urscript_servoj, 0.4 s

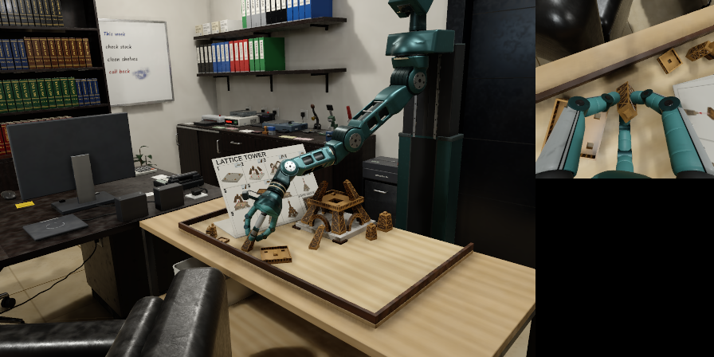R joints 15 51 30 39 -37 94, 746 -158 64, 39 -29 -87, -76 -63 -13, 20, tips 0 -17 152, 16 9 152, -17 10 152. Torso joints 648. Base. Camera 1535 806 594, -64 -72 -26, -74 68 -4
servoj([0.2547, 0.8882, 0.5171, 0.6868, -0.6377, 1.6406])
rq_move(220)
set_thumb([0.000, -0.017, 0.152])
set_index([0.016, 0.009, 0.152])
set_middle([-0.017, 0.010, 0.152])
set_torso([0.648])
set_base([0.000, 0.000, 0.0000])

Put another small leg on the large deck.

servoj([0.2549, 0.8622, 0.6198, 0.6280, -0.6981, 1.7155])
rq_move(246)
set_thumb([0.000, -0.002, 0.144])
set_index([-0.002, -0.001, 0.141])
set_middle([0.002, -0.001, 0.141])
set_base([0.000, 0.000, -0.0002])
